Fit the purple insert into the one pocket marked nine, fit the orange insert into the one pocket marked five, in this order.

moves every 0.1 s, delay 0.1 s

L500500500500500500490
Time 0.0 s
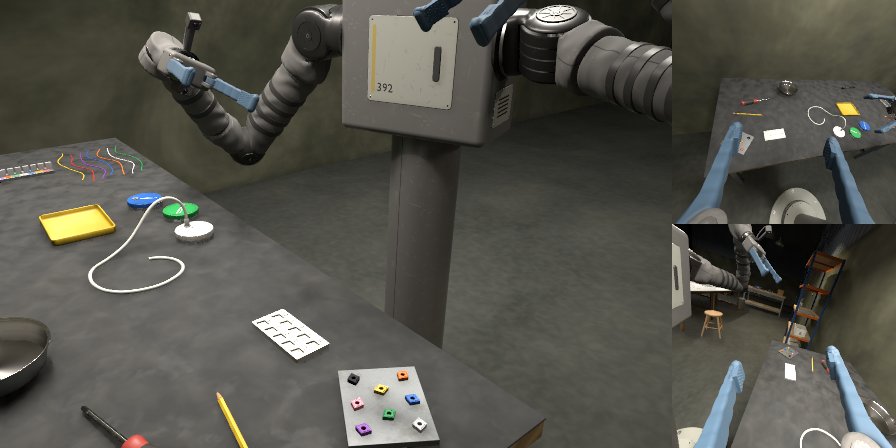C524 R449545492564514424435457437124e439596589 L533514430424559474465495593124e629537414

L498505496499502499500
L495513490499506497479
L491525482498512494500
L487535474496517492480
L485543468495520490500
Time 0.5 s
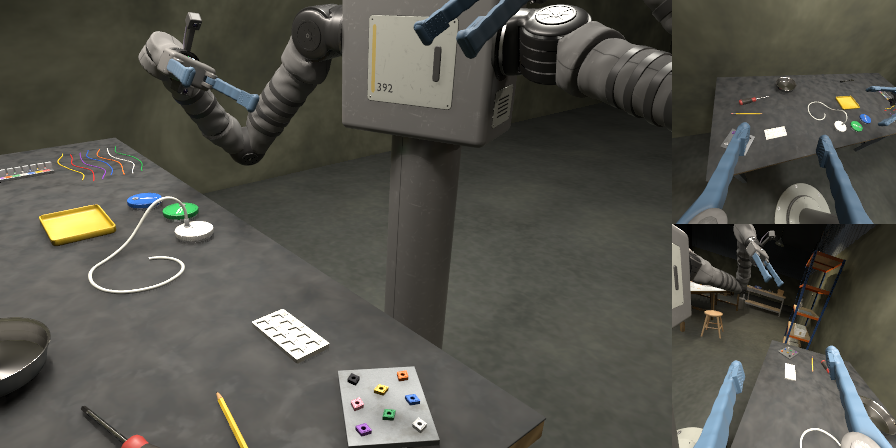C524 R449545492563514424435457437124e439596589 L531519427424562479472498596098e630540415

L483548464495523489490
L482552461494524488500e497515503
L482553460494524488490
L482554460494524488500
L482554461494524487490
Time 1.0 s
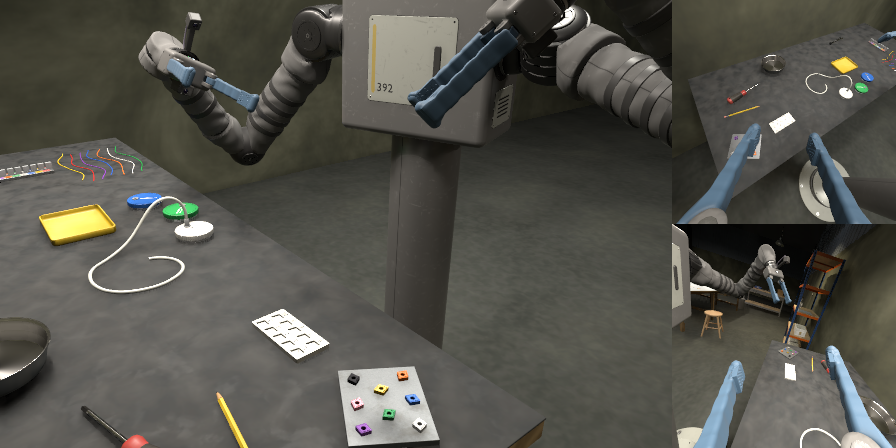C524 R449545492563514424435457437124e439596589 L525538412431573499505506600073e631548417

L482554461494524487500
L482554461494524487489
L483554461493524488500
L483554461493524488490
L483554461493524488500
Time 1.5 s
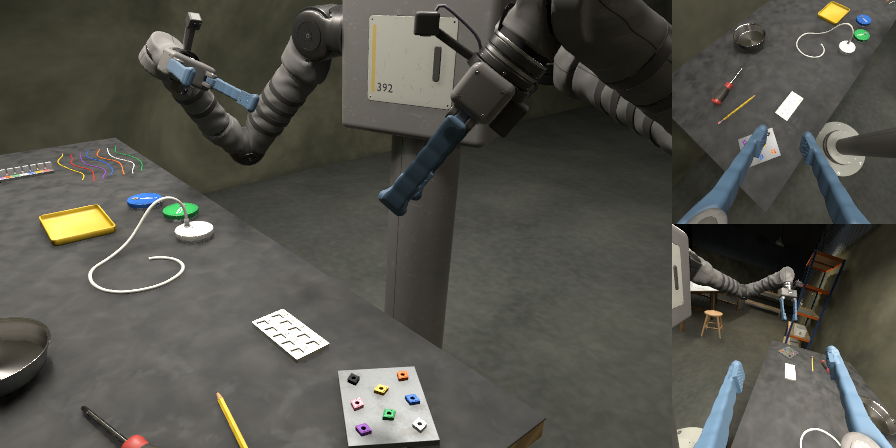C524 R449545492563515424435457437124e439596589 L518560396448584514539509592046e622546413

L483554461494524488490e455492488
L484554461494523488500e451492490
L484554462494523488490
L485555463493522488500
L485556465493521489500
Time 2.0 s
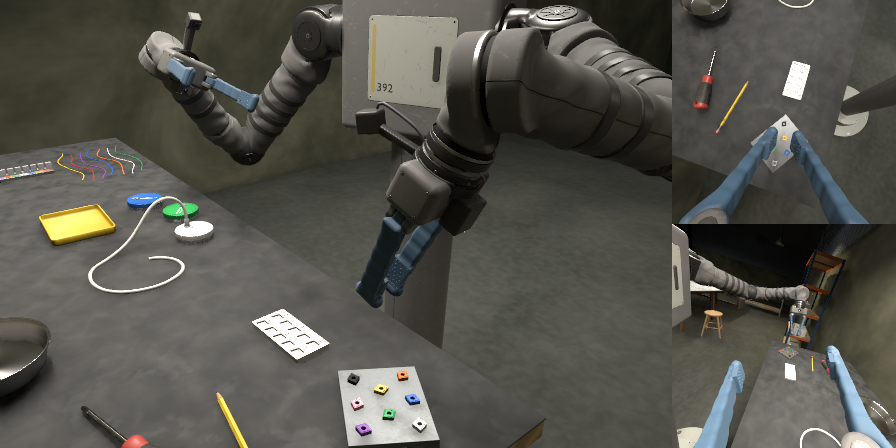C524 R449545492563515424435457437124e439596589 L512582381468592523568506573021e604543408

L487554468494519490500
L489550473495516492500
L492541480496511494500
L495533488497507496500
L497521493
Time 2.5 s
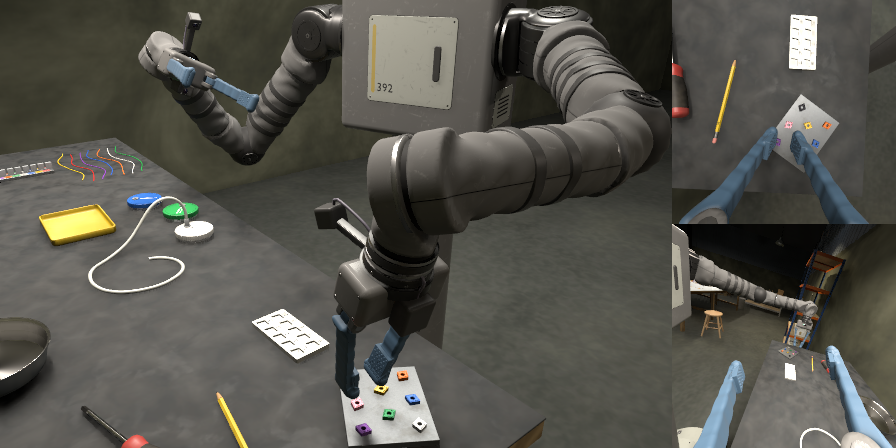C524 R449545492563515424435457437124e439596589 L507602370485596523584500555021e583541407

L498512497
hold
L499502500499500500500
L500500500
hold
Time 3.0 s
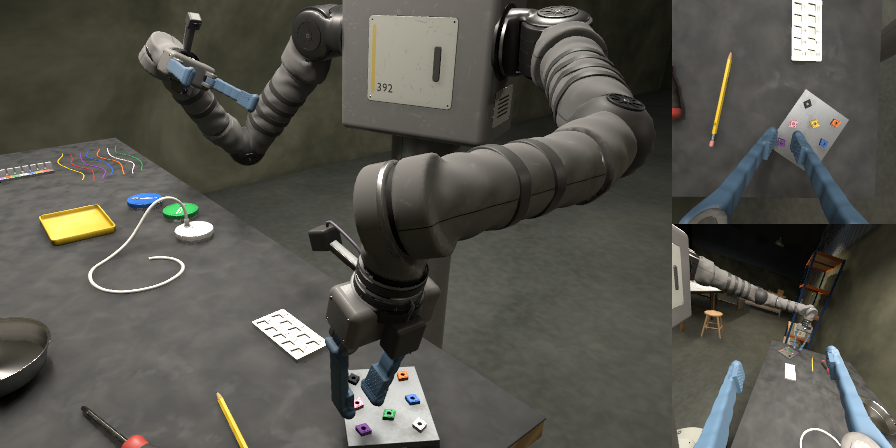C524 R449545492563514424435457437124e439596589 L507606368486597522585500553021e579543408

L500500500500500500495
L500504499
L500511498
L501516497500499500500
L501518498
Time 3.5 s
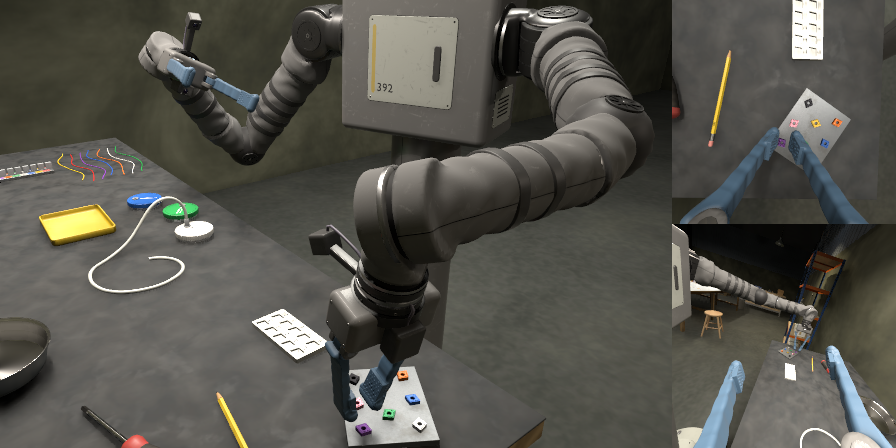C524 R449545492564514424435457437124e439596589 L507608368486597522585500553016e579543408

L500516499
L500513500
L500510500
L500507500
L500506500500500500492
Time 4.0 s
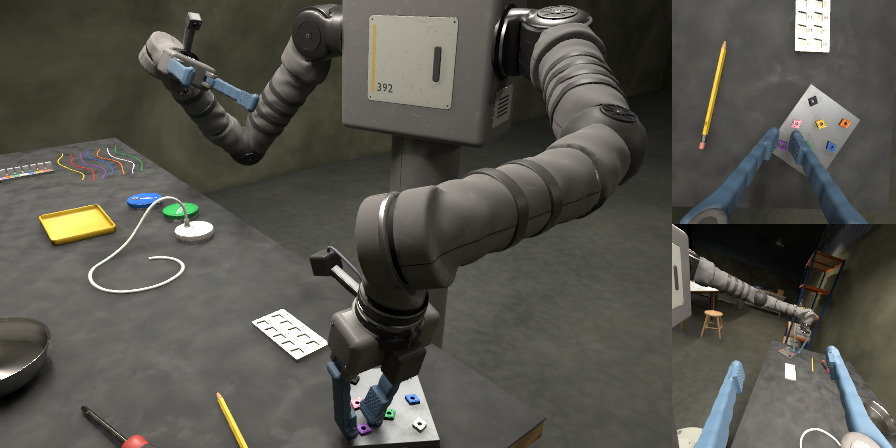C524 R449545492564514424435457437124e439596589 L507613368486597522584500554016e578546409

L500506500500500500492
L500506500500500500492
hold
L500505500500501500494
L500505500500501500495
L500505500500500500495
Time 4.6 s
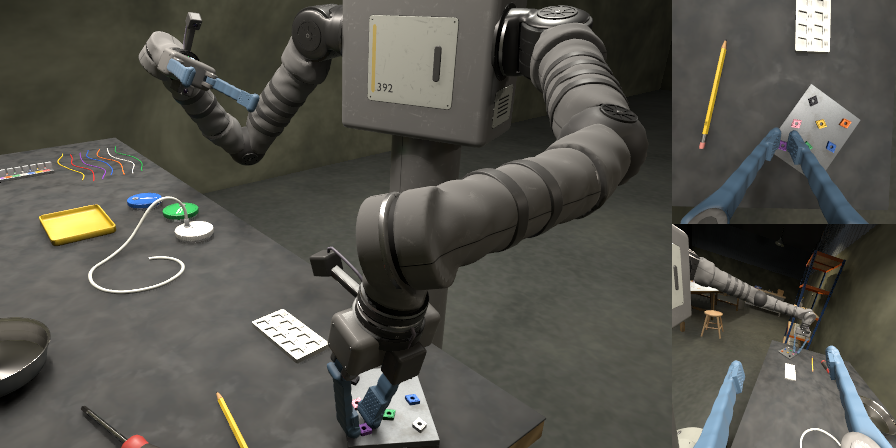C524 R449545492563514424435457437124e439596589 L507613368486597522584500554010e578546409

L500505500500500500500
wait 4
L500499500
L499493501
L495486509500499500500e505499499
L490481520
L483482535500497500500
L477485547500496500500
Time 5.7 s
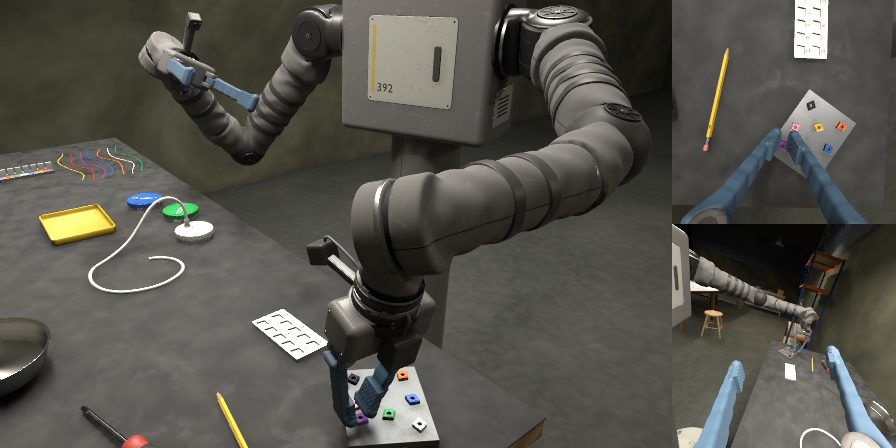C524 R449545492564514424435457437124e439596589 L506610370486597522584500554010e580545409

L473489556500495500500
L470493561501495500500
L470496562501495500500e494517506
L469499563501495500500
L469501563501495500500
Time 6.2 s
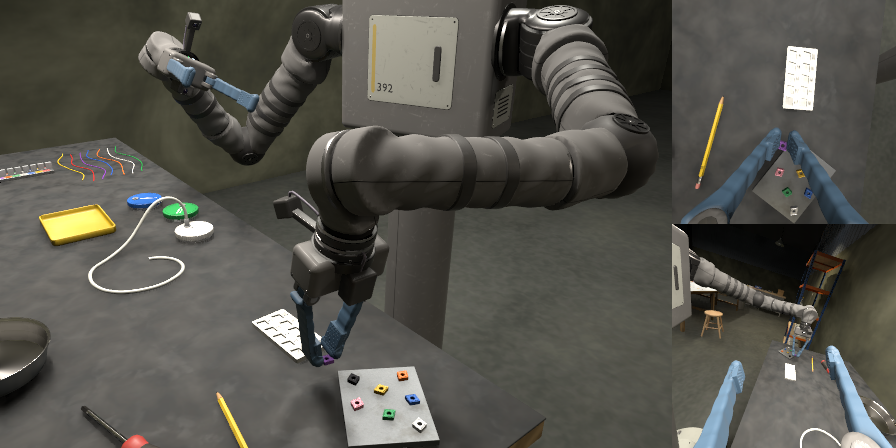C524 R449545492564514424435457437124e439596589 L495606391485597520580500559010e582549409

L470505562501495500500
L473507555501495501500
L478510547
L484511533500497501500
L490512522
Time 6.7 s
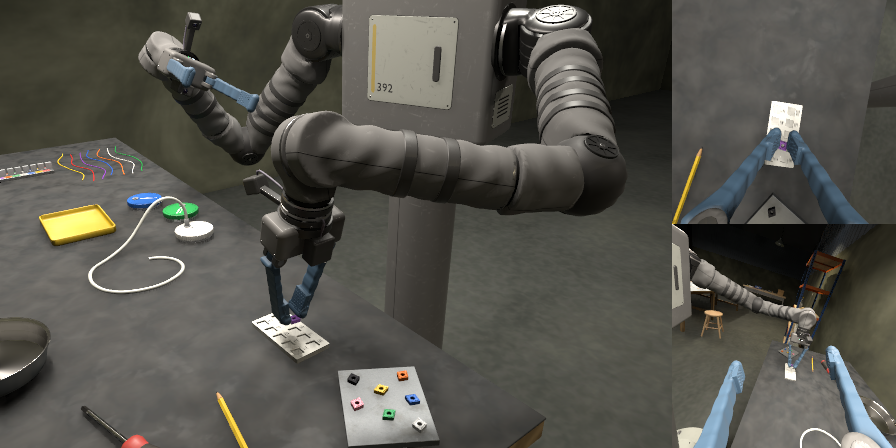C524 R449545492564514424435457437124e439596589 L483608414483597519576500565010e576556412

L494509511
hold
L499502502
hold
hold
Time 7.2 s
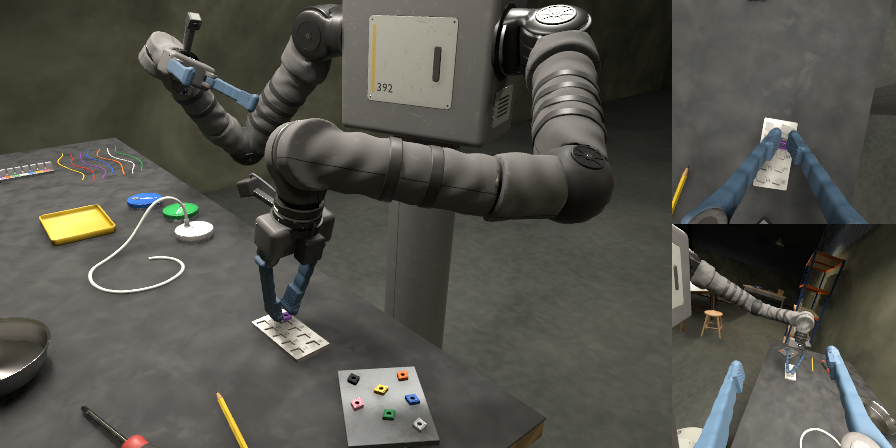C524 R449545492564514424435457437124e439596589 L480611419483597519575500566010e574559414

hold
L500502500497500497500
L500504500493500493500e486494501
L499505500490500491500e481489501
L499505501488500490500e480484500
L500504500e485484499
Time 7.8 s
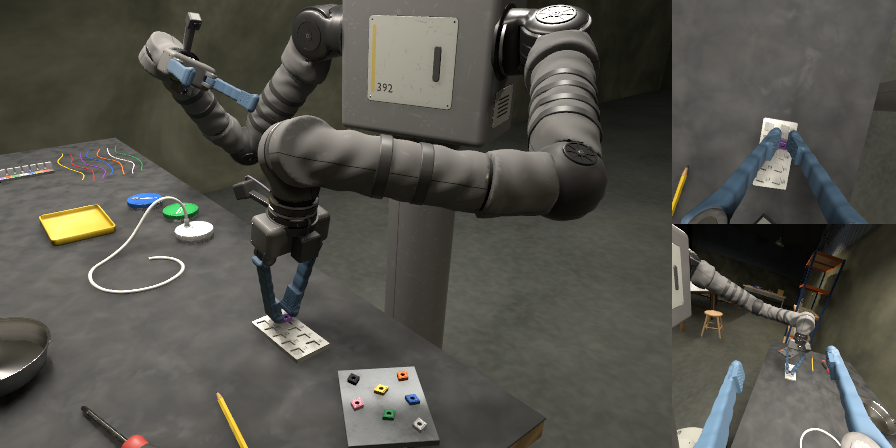C524 R449545492564514424435457437124e439596589 L480612419488598514575500566010e571558414

L500504500e492488498
L500504500498500498500
hold
L500502500
hold
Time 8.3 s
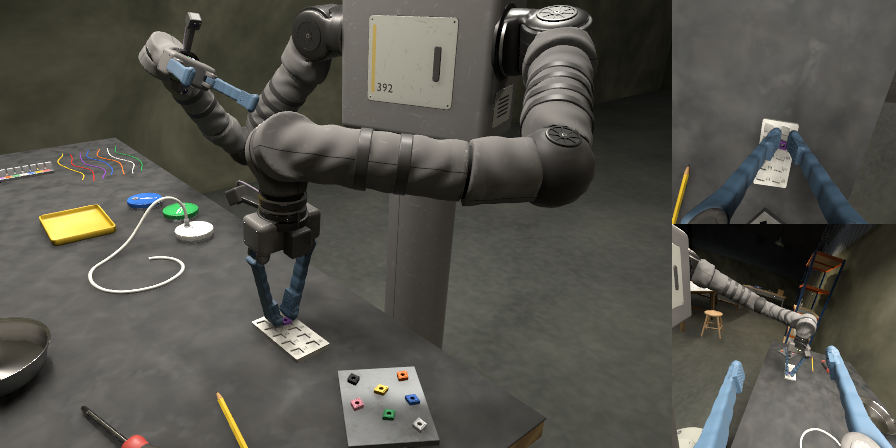C524 R449545492564514424435457437124e439596589 L480614419495600506575500566010e567553414

hold
hold
L500500500500500500510
L500500500500500500505
hold
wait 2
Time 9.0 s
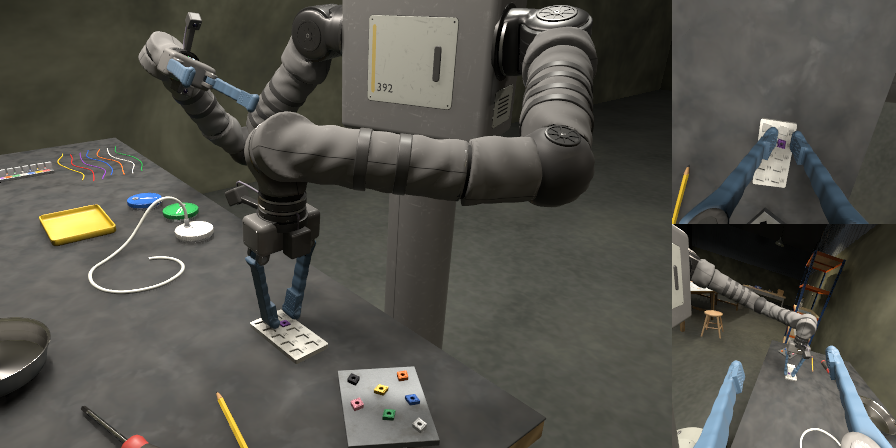C524 R449545492564514424435457437124e439596589 L480614419495600506575500566020e567553414

hold
hold
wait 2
L502494498500498500500
L506489495500495501500
L514483488500488502500
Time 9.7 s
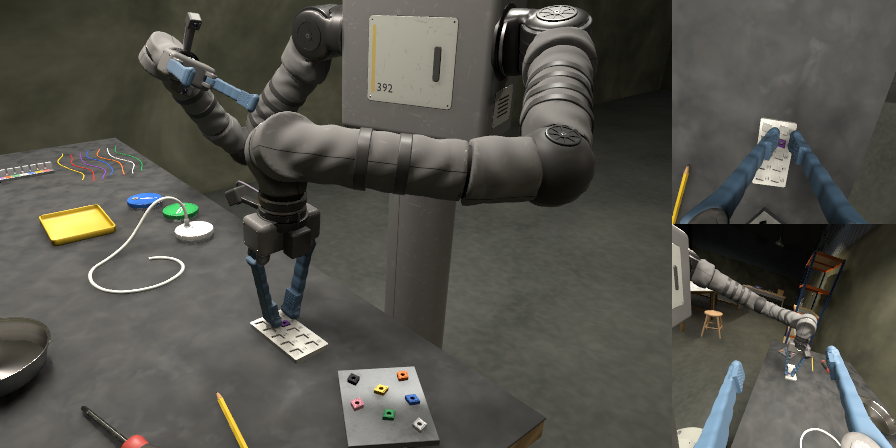C524 R449545492564514424435457437124e439596589 L480613419495600506574500567015e567553414

L523481480501481503500
L534482471502472504500
L542484464502465504506
L547487459502460505500e558510495
L549490456502458505500e559512499
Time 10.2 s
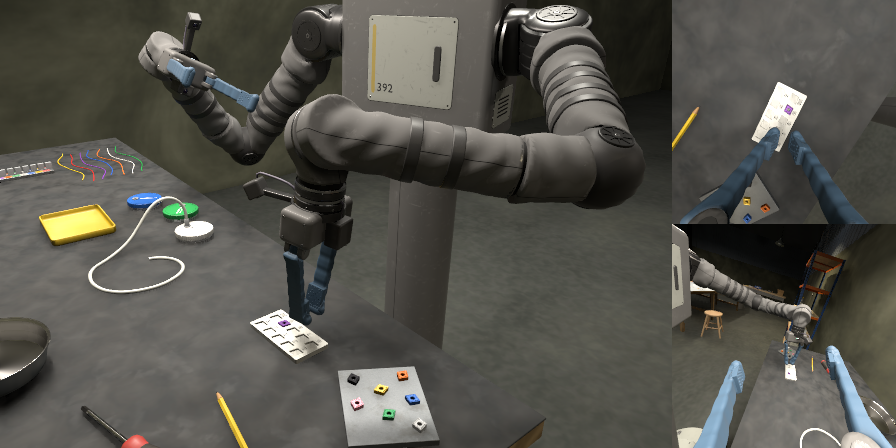C524 R449545492563514424435457437124e439596589 L492606410488599505549502587015e580553410

L551494455502457505500e558513503
L551496456502457505500
L547500459501461504500
L541503464501466504500
L531506473501474503500
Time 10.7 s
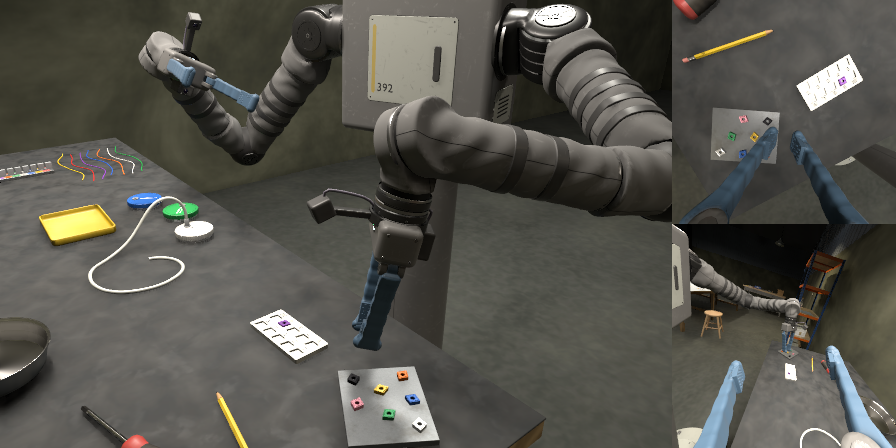C524 R449545492563514424435457437124e439596589 L511604393480598498493501600021e603557412

L522507481501482502500
L513506489500489501500
hold
hold
hold
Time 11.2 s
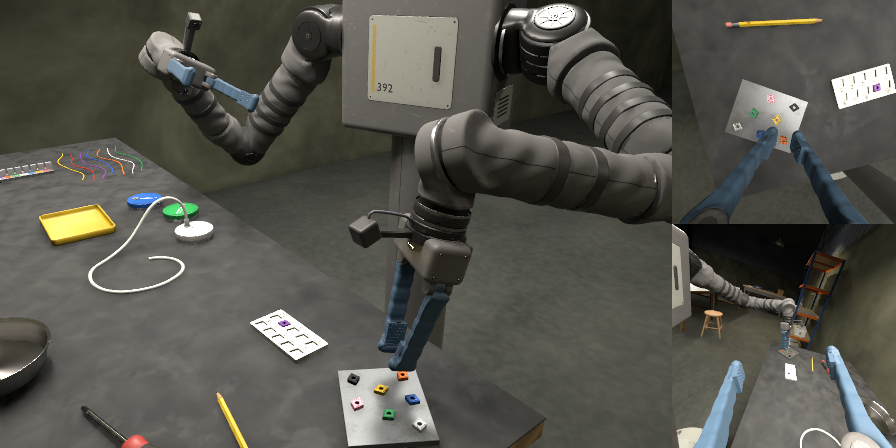C524 R449545492563514424435457437124e439596589 L519606387478597494472500596021e611559414

hold
L500508501500500500495
L499515502
L499519502
L499518501
L500515500
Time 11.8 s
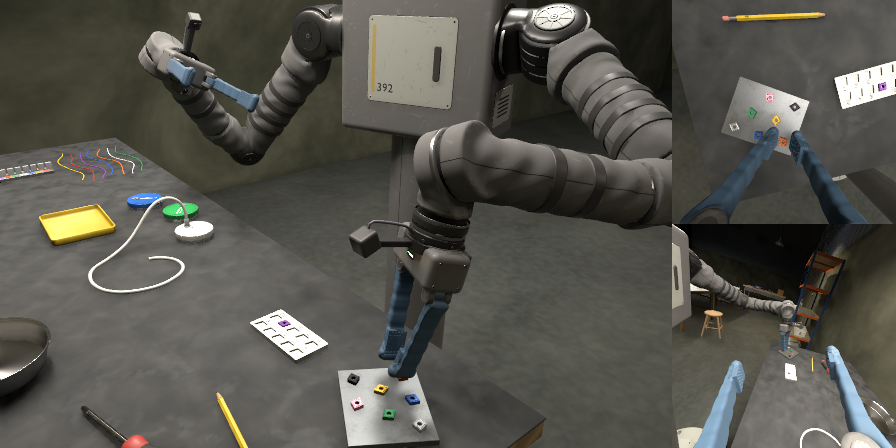C524 R449545492564514424435457437124e439596589 L519610387478597494472500596016e612561415

L500512500
L500508500
L500506500
L500506500500500500492
L500506500500500500492
L500506500500500500492
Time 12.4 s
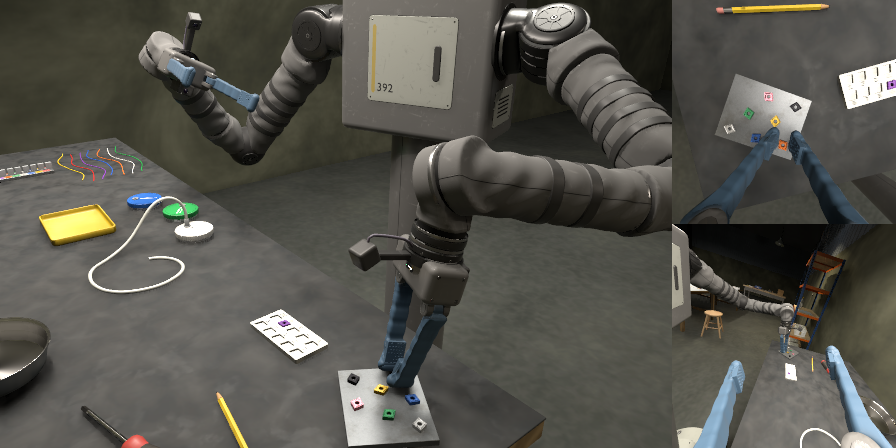C524 R449545492564514424435457437124e439596589 L519613387478597493472500596016e612563416

hold
hold
L500506500500500500494
L500506500500500500495
L500506500500500499495
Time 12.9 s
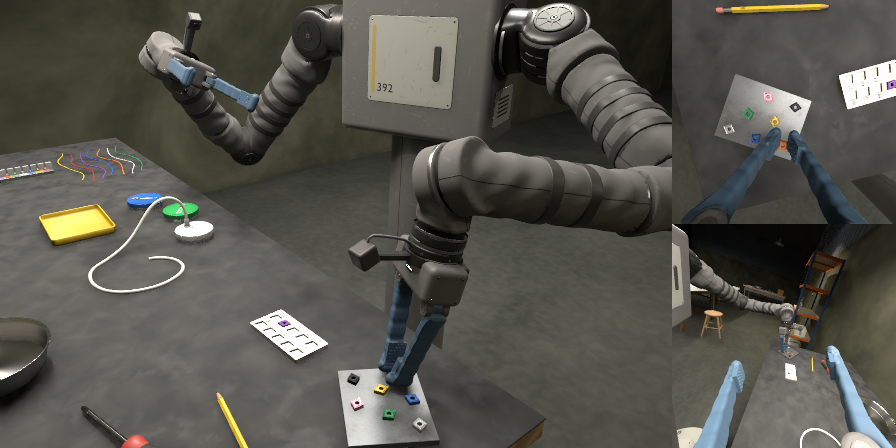C524 R449545492563514424435457437124e439596589 L519613387478597493472500596010e612563416

hold
hold
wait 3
L500500500
L499493501500501500500
L492487506500506500500
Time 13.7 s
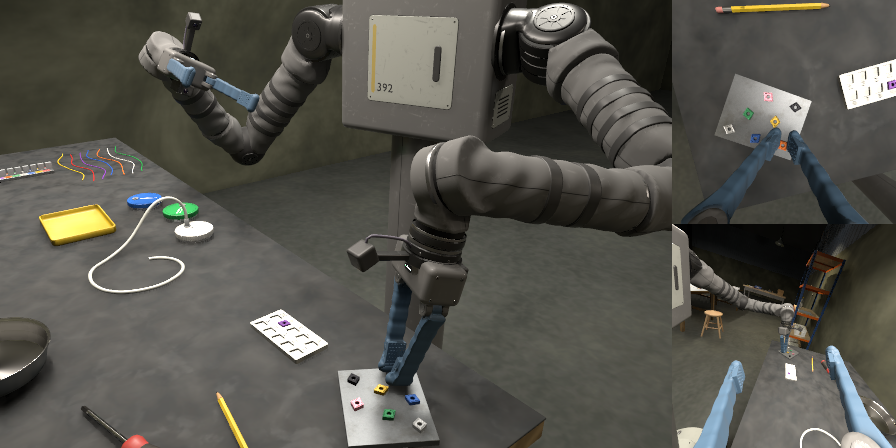C524 R449545492563514424435457437124e439596589 L519613387479598494472500596010e611563416

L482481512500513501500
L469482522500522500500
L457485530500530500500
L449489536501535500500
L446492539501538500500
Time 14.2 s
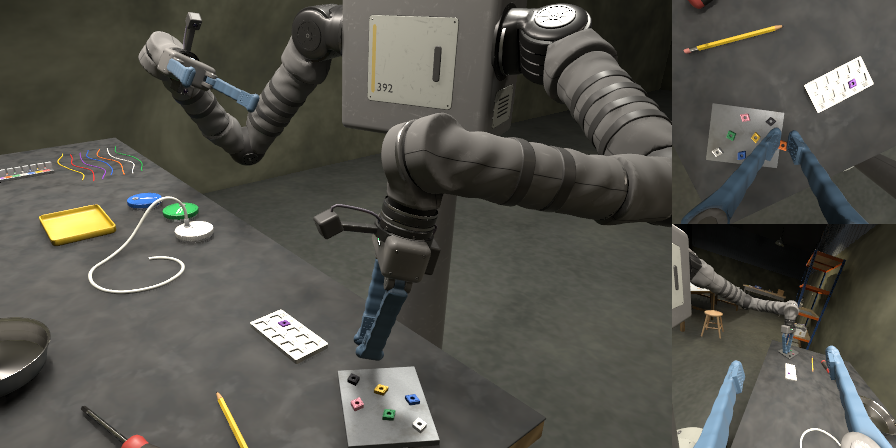C524 R449545492564514424435457437124e439596589 L508607394478597499497500600010e605559413

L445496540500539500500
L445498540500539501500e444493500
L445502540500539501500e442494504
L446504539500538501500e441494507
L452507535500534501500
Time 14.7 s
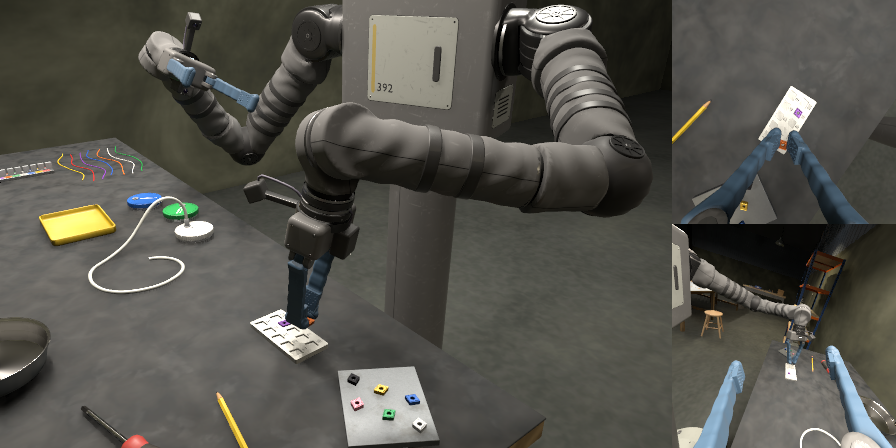C524 R449545492564515424435457437124e439596589 L486606409481597511548500587010e583555411

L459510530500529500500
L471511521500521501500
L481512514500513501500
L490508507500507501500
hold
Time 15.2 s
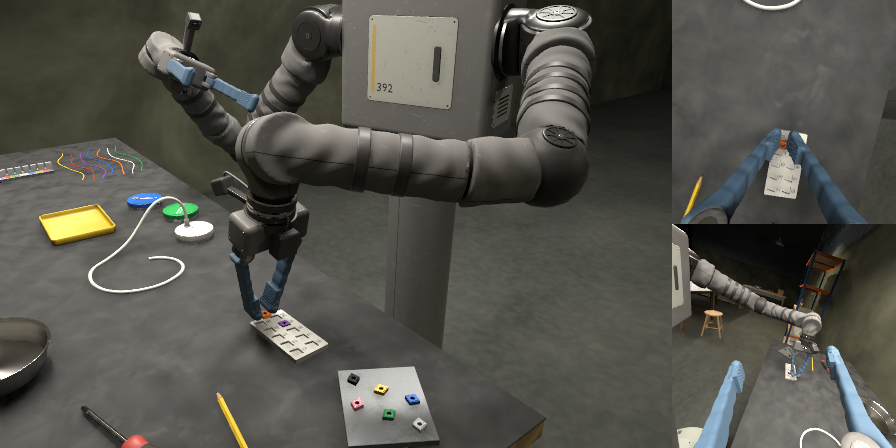C524 R449545492564515424435457437124e439596589 L472610419485597517574500567010e565553414

hold
hold
hold
L500502499496499497500
L499503498492498494500
L499505498490498491500
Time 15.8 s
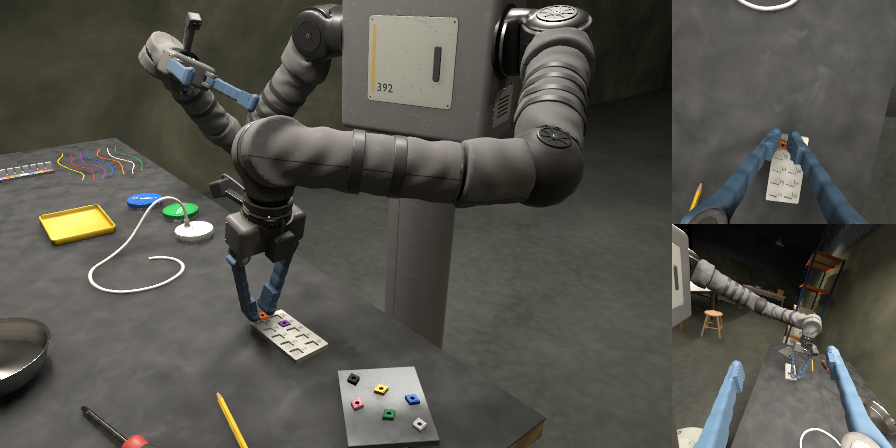C524 R449545492564514424435457437124e439596589 L471611419486598516575500566010e564554415

L499505498489498491500
L499505499492499493500
L499504499
L500504500
L500503500
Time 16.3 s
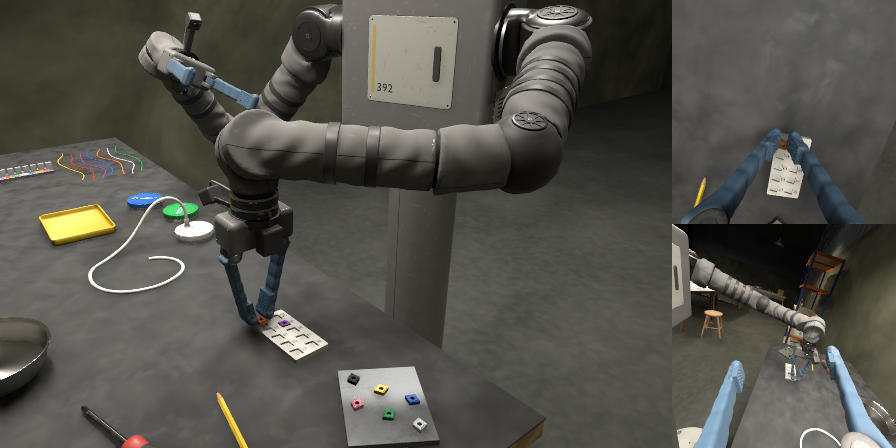C524 R449545492564514424435457437124e439596589 L471613419496600505574500567010e557550416

hold
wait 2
L500500500500500500510
L500500500500500500505
hold
hold
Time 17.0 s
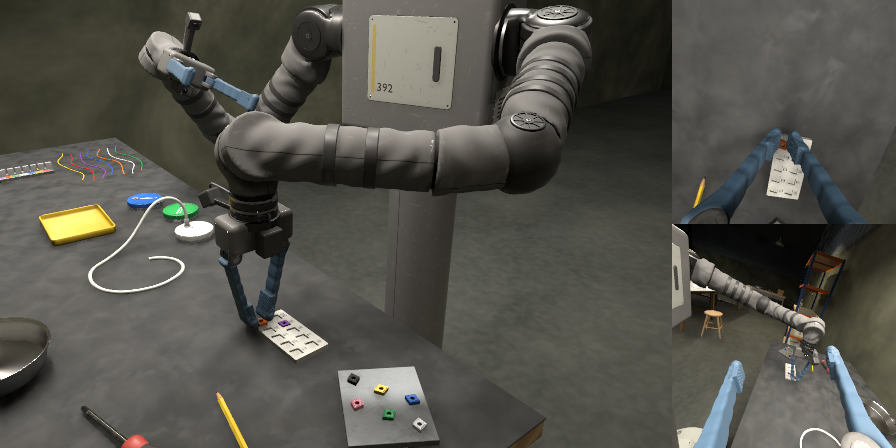C524 R449545492564514424435457437124e439596589 L471614419496600505574500567010e557550416

hold
hold
hold
hold
L500493500500500501500
L501484500499500502500
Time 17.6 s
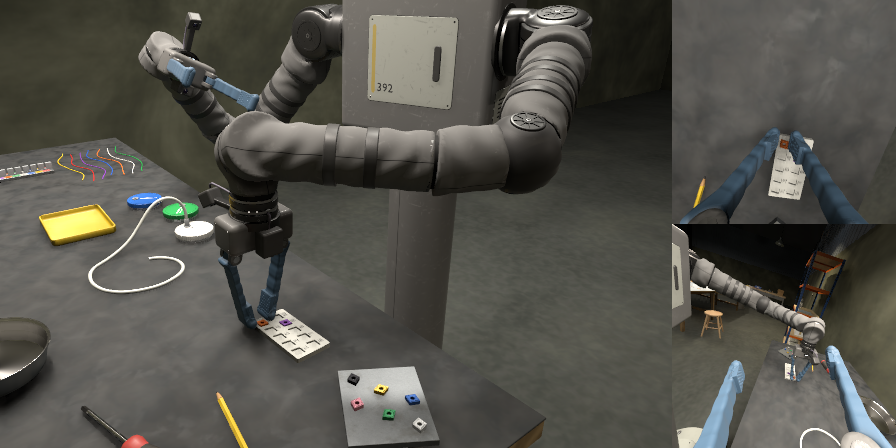C524 R449545492564514424435457437124e439596589 L471614419496600505574500567015e557550416

L503471501495500507500e517495491
L505461503491500513536
L508455505487500521500e546497483
L510454506483500528540e557495482
L512457507481500531540e562494483
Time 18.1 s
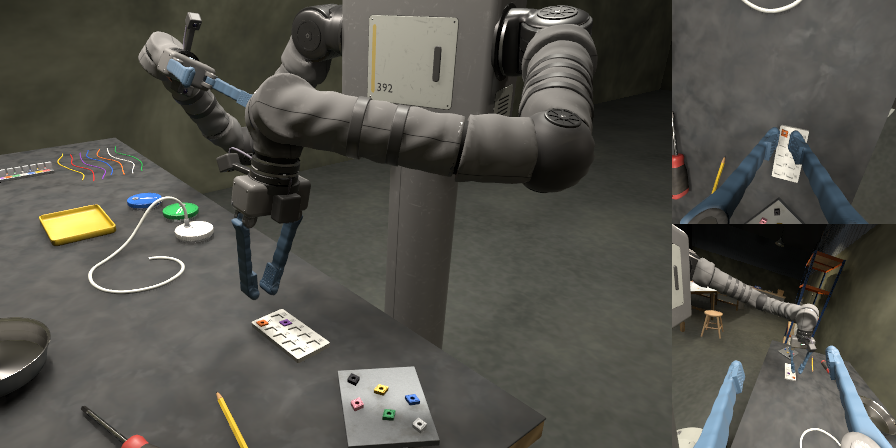C524 R449545492564514424435457437124e439596589 L473601420480598493573519566015e565548412

L513461508481500532540e559497488
L511467509484500528540
L509473508488501522540
L505482506492501514540
L502490503496501507540
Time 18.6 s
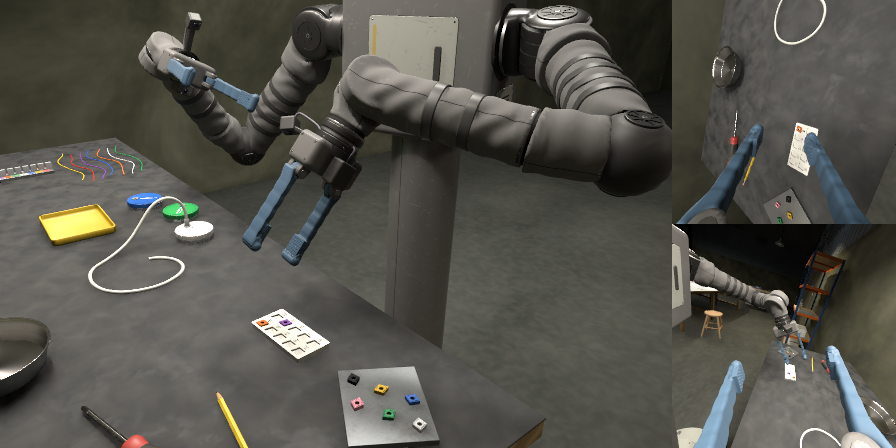C524 R449545492564514424435457437124e439596589 L477587422446579471557559557076e587547408

L501496501499500503534
hold
hold
hold
hold
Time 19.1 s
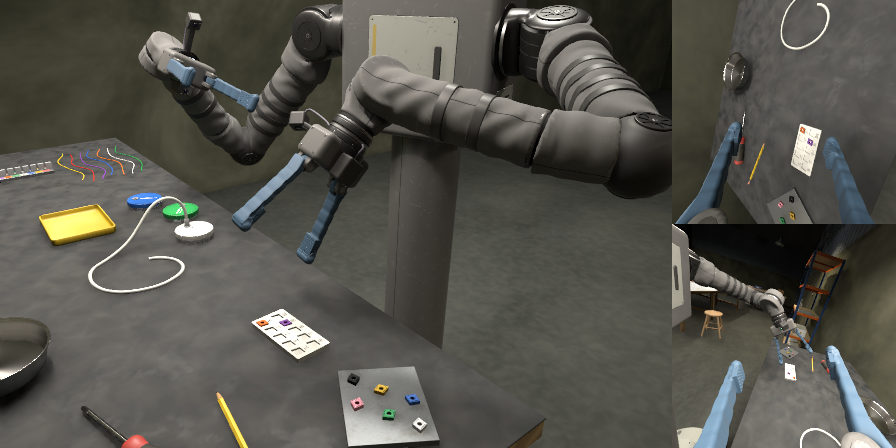C524 R449545492564514424435457437124e439596589 L477585423443576470555563555124e590548408

hold
hold
hold
hold
hold
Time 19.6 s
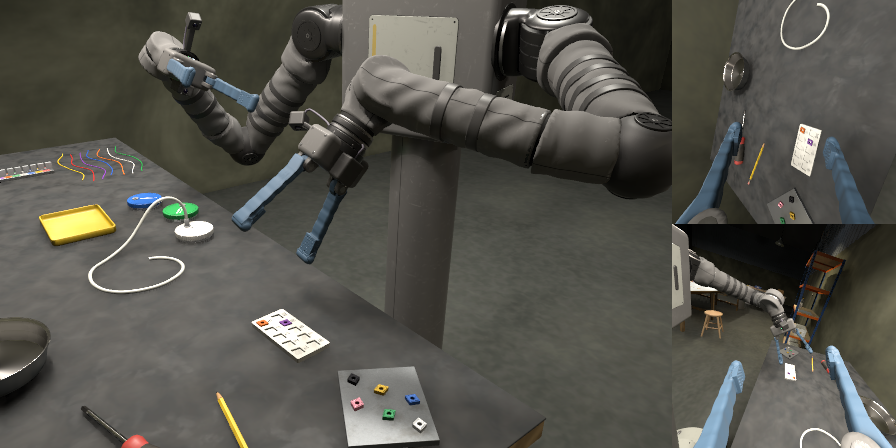C524 R449545492564514424435457437124e439596589 L477585423443576470555563555124e590548408

hold
hold
hold
hold
hold
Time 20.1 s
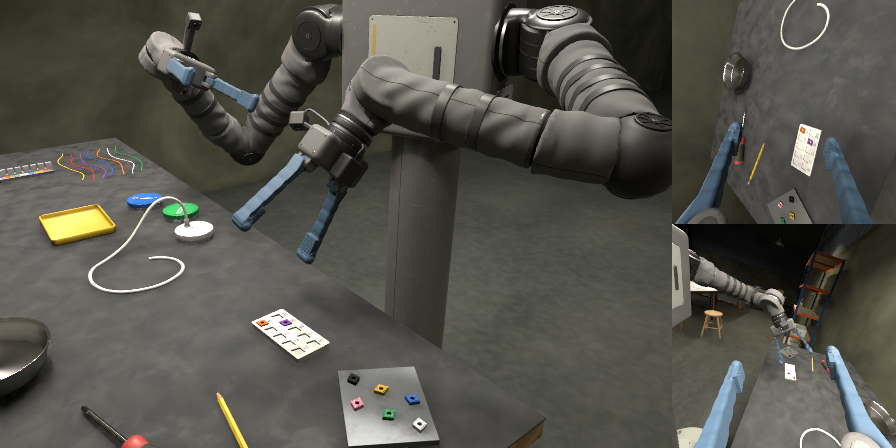C524 R449545492564514424435457437124e439596589 L477585423443576470555563555124e590548408

done
